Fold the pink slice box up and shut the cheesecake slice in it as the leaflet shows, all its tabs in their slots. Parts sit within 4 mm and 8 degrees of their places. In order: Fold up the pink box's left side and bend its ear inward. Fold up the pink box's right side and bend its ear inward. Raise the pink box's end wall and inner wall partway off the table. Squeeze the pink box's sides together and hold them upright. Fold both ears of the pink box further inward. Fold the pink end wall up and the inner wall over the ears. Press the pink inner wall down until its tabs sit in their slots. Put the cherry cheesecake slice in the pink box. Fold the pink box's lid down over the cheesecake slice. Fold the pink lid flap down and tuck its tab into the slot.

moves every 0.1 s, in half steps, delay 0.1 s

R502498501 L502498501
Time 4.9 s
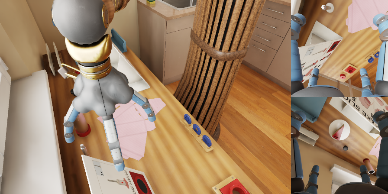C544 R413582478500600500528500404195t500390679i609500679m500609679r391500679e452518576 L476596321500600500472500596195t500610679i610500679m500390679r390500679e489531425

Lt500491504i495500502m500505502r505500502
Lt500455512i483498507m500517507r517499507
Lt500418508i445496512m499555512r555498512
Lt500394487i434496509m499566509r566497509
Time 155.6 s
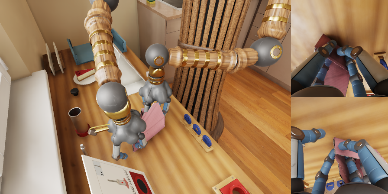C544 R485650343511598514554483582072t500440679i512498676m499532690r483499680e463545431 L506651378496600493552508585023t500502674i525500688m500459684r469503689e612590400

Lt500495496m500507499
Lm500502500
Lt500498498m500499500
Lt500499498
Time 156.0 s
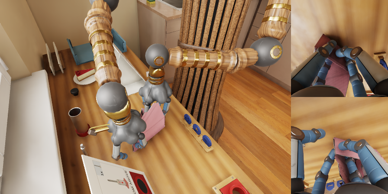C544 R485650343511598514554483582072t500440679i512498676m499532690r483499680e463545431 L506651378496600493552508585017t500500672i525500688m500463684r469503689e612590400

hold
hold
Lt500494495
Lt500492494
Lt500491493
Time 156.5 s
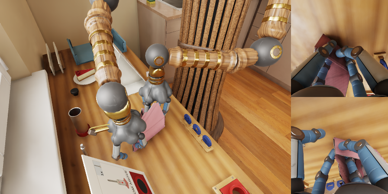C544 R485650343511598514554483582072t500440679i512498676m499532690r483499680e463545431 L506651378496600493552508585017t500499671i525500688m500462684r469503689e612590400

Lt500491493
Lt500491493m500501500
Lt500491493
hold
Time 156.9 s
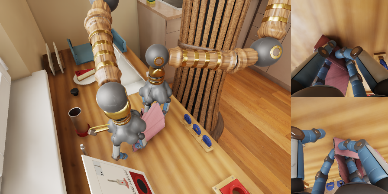C544 R485650343511598514554483582072t500440679i512498676m499532690r483498680e463545431 L506652379496600493552508585015t500497669i525498688m500462684r469501689e612590400

hold
hold
Lt500496496m500506500
hold
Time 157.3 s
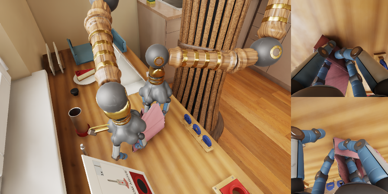C544 R485650343511598513554483582072t500440679i512497676m499532690r483498680e463545431 L506652379496600493552508585014t500496669i525498688m500463684r469501690e612590400

Lt500495495
Lm500502500
R505500506 Lm500500501
hold
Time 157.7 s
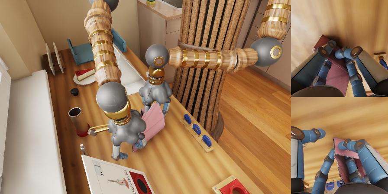C544 R485650343511598514554483582072t500440679i512497676m499532690r483498680e463545431 L506652379496600493552508585011t500497669i525498688m500466684r469501689e612590400

Lm500501500
hold
hold
Lt500495496m500509498
Lm500507500
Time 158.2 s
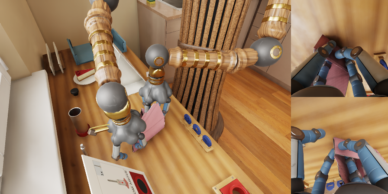C544 R485650343511598514554483582072t500440679i512497676m499532690r483498680e463545431 L506652379496600493552508585012t500497669i525498688m500466685r469501689e612590400

hold
Lm500502500
Lt500494495
Lt500493494
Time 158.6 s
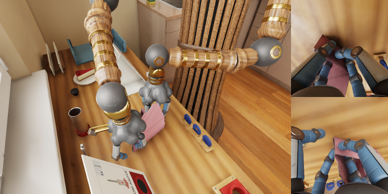C544 R485650343511598514554483582072t500440679i512497676m499532690r483498680e463545431 L506652379496600493552508585007t500497669i525498688m500470686r469501690e612590400

hold
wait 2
Lt500492493m500512496
Lt500491492
Lt500492494m500509497
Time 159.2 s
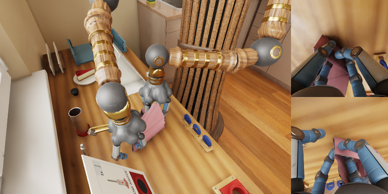C544 R485650343511598514554483582072t500440679i512497676m499532690r483498680e463545431 L506652379496600493552508585003t500496668i525498688m500474685r469501690e612590400

Lt500493494i501496500m500506498r499497500
Lt500494495
Lt500495496
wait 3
Lt500496496m499512496
hold
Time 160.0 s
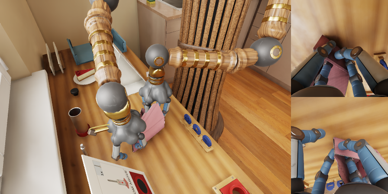C544 R485650343511598514554483582072t500440679i512497676m499532690r483498680e463545431 L506652379496600493552508585002t500496668i525498688m500475685r469500689e612590400

hold
Lt500494494m500509496r499497500
Lt500492493i501495500
Lt500489491
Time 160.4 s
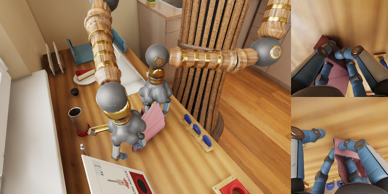C544 R485650343511598514554483582072t500440679i512497676m499532690r483498680e463545431 L506652379496600493552508585001t500496667i525498688m500476684r469501689e612590400

hold
hold
hold
L502502495500496500500
L500504496502492499500
